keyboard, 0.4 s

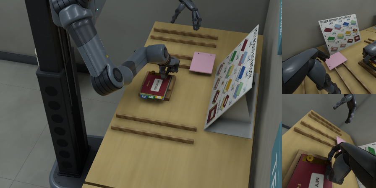R 97 1243 1493, 1 100 -1, 59 0 81, 5, tips 16 30 108, 25 59 109, 6 45 64, -14 43 56. L 186 1129 1735, -25 88 -41, -90 -5 43, 96, tips 17 12 122, 29 -105 124, 6 -107 125, -18 -107 121. Base. Camera 1288, -1 67 74, 100 2 0

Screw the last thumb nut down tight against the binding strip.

R> z13 thumb 1 -6 0 index 1 11 0 middle 0 0 6 ring 0 -2 5
